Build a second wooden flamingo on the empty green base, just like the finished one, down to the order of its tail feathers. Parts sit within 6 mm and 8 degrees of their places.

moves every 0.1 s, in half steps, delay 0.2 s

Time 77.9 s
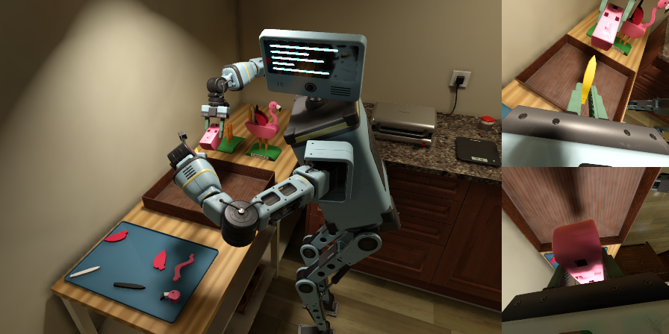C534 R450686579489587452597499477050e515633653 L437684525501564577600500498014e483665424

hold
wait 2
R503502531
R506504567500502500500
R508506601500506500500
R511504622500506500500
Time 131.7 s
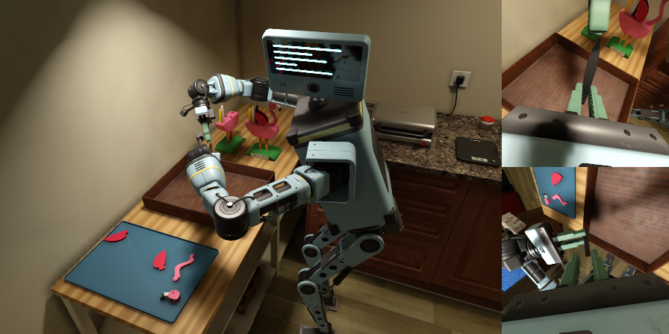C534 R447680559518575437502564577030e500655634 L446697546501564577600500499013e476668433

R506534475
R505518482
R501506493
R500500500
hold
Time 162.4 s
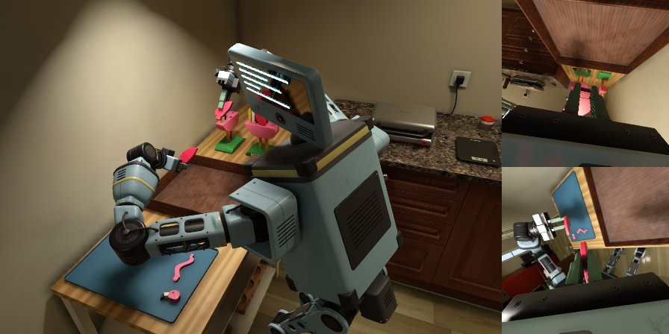C534 R462645562469577444540564566009e547640592 L424684523539564566414500551018e413668413

B506466533
B507464535
B507463536
B507462537
B507461537
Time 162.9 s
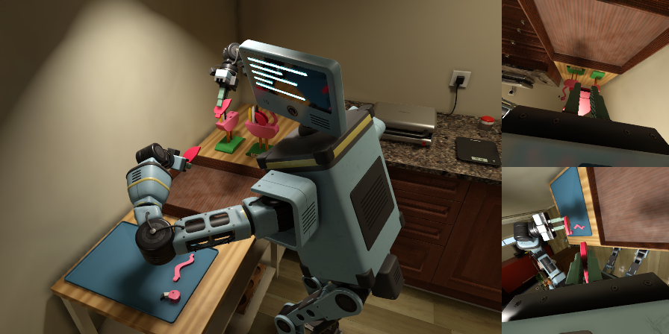C534 R460645567477577441530564571009e539640610 L428684523529564571408500538018e433668413

B508461538
B508461538
B507461537
B507462536
B507464536
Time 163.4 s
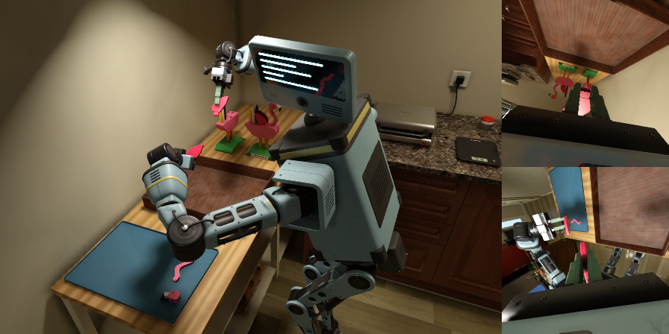C534 R457645572485577438520564574009e529640626 L431684524519564574403500525018e452668416

B506465534
B506467532
B506469530
B505471528
B504473526
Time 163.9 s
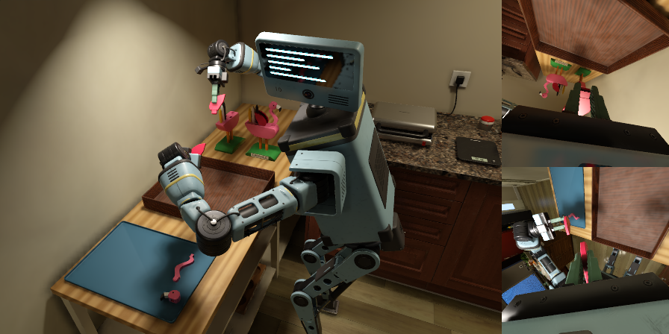C534 R455645576493577437511564576009e521640636 L434684525510564576401500514018e465668419

B504476523
B504480520
B503483516
B502486513
B502490510
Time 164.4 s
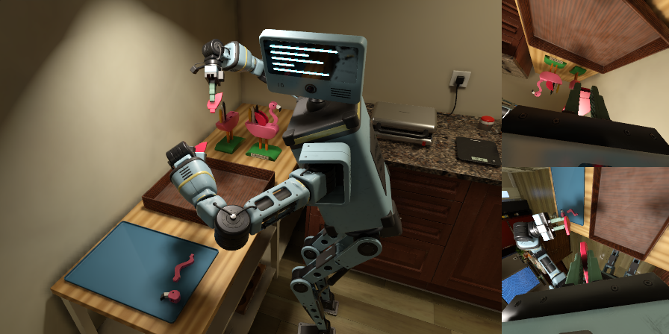C534 R452645579498577436505564577009e512640645 L436684526503564576400500505018e477668424

B501494507
hold
hold
hold
hold
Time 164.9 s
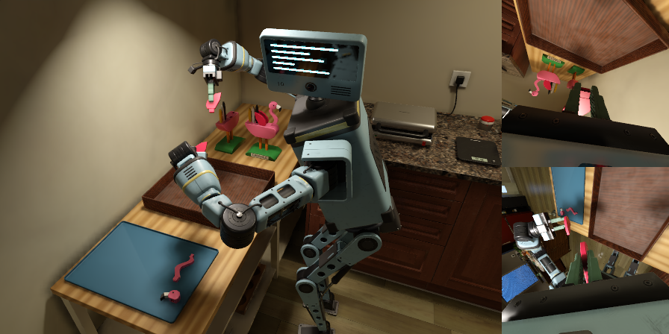C534 R451645579500577436503564577009e509640648 L437684526501564577400500502018e481668426

hold
R502510528504508494500
R504518557508516488500
R507522589509524481500
R510524610513532476500
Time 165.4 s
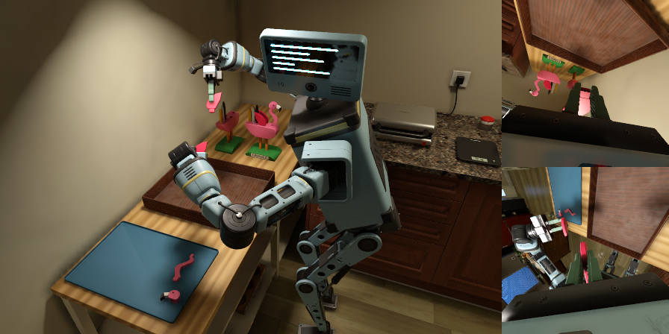C534 R451647585499579438510562578009e511640650 L437684526502564577400500502018e481668425

R510522620516536473500
R512518620516538473500
R511516618517540475500
R511514618518542477500
R511516616518544477500
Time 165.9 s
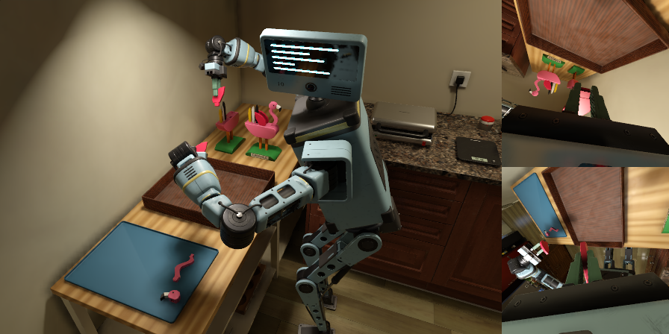C534 R454652612500585448545546576009e518640659 L437684526502564577400500502018e481668425

R510518614518544477500
R511522611519546478500
R511526611520548480500e525484513
R510530610520550482500e525484511
R509534608519552485500e516490510
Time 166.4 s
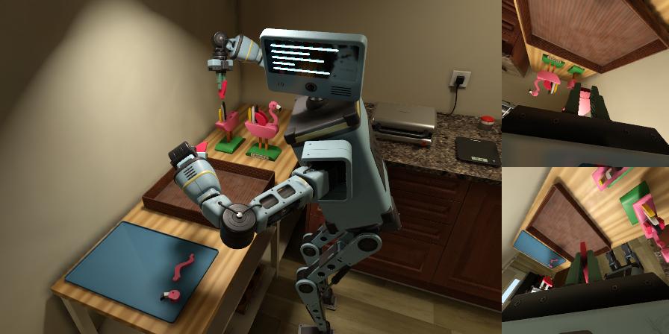C534 R456658643500593463580522555009e525639664 L437684526502564577400500502018e481668425

R508542601519552485500
R507548598520554486500
R504554592521556488500
R504560586521558488500
R500566572523560492500
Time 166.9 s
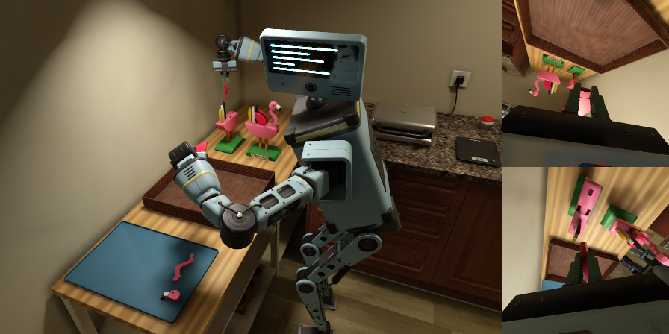C534 R459670674500598482600501506009e530639667 L437684526502564577400500502018e481668425

R494572555524560494500
R489568525518550496500
R484560494514536498500
R482552475509520500500
R484544470
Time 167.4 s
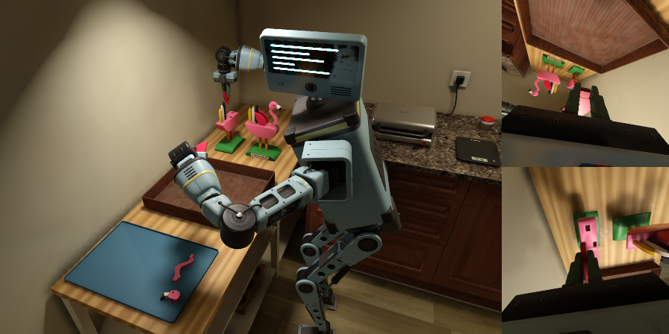C534 R457688684502600500591498459009e530644669 L437684526502564577400500502018e481668425

R489524481
hold
hold
hold
R500500500
hold
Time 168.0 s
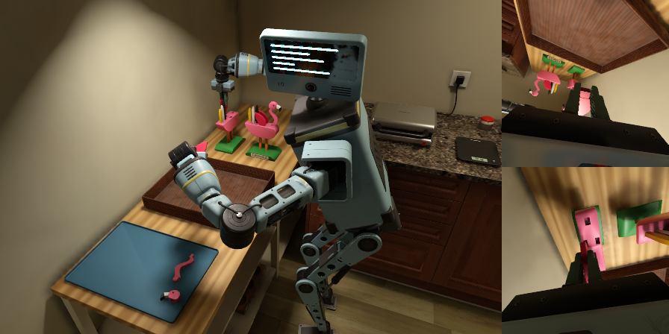C534 R454694680501600501590499457009e529647670 L437684526502564577400500502018e481668425

hold
R500510500
R502520499500502500500
R502524499
R500522500
R499524498
R499524498
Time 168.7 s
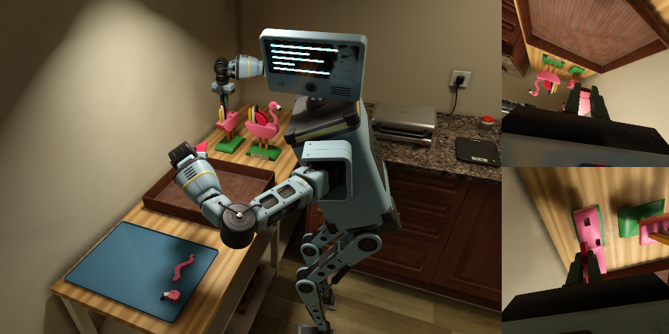C534 R455698680501600501590499456009e530648670 L437684526502564577400500502018e481668425

R500516500
hold
hold
hold
R500508500
R500516500
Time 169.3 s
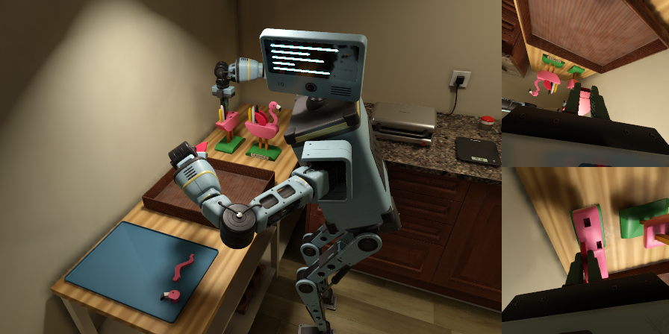C534 R455702680501600501590499456009e530650671 L437684526502564577400500502018e481668425

R500514500
hold
hold
hold
R501502502500500500510
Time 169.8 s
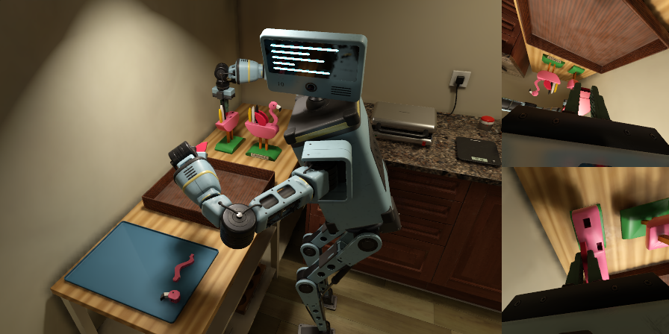C534 R455704680501600501590499456009e530651671 L437684526501564577400500502018e481668425

R503502501500500500508
R500502500
hold
R500490500e497486497 L502502504
R502466499e496476495 L505508515
